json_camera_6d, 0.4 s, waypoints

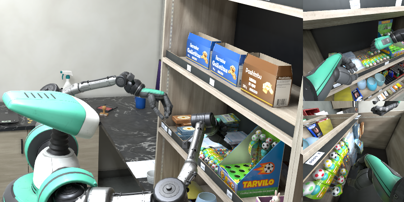R 274 159 1757, 72 59 37, -24 -29 92, 18, tips 15 24 125, 15 70 125, 6 44 74, -10 40 66, -21 39 60. L 51 57 1895, 33 93 -19, -94 31 -13, 5, tips 15 -37 125, 21 -57 125, 4 -57 125, -13 -57 122, -28 -60 109. Base. Camera 745, 5 -95 -30
{"right": {"position": [0.274, 0.159, 1.757], "rotation": [-0.655, 0.753, 0.068, -0.242, -0.294, 0.925], "gripper": 0.018, "thumb": [0.015, 0.024, 0.125], "index": [0.015, 0.070, 0.125], "middle": [0.006, 0.044, 0.074], "ring": [-0.010, 0.040, 0.066], "little": [-0.021, 0.039, 0.060]}, "left": {"position": [0.051, 0.057, 1.895], "rotation": [0.066, -0.224, -0.972, -0.943, 0.306, -0.134], "gripper": 0.005, "thumb": [0.015, -0.037, 0.125], "index": [0.021, -0.057, 0.125], "middle": [0.004, -0.057, 0.125], "ring": [-0.013, -0.057, 0.122], "little": [-0.028, -0.060, 0.109]}, "base": [0.000, 0.000, 0.000]}

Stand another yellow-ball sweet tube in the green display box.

{"right": {"position": [0.284, 0.183, 1.780], "rotation": [-0.650, 0.727, 0.221, -0.004, -0.294, 0.956], "gripper": 0.018, "thumb": [0.015, 0.024, 0.125], "index": [0.015, 0.070, 0.125], "middle": [0.006, 0.044, 0.074], "ring": [-0.010, 0.041, 0.066], "little": [-0.021, 0.039, 0.060]}, "left": {"position": [0.051, 0.058, 1.895], "rotation": [0.066, -0.224, -0.972, -0.943, 0.305, -0.134], "gripper": 0.005, "thumb": [0.015, -0.037, 0.124], "index": [0.021, -0.057, 0.125], "middle": [0.004, -0.057, 0.125], "ring": [-0.013, -0.057, 0.122], "little": [-0.028, -0.059, 0.109]}, "base": [0.000, 0.000, 0.000]}
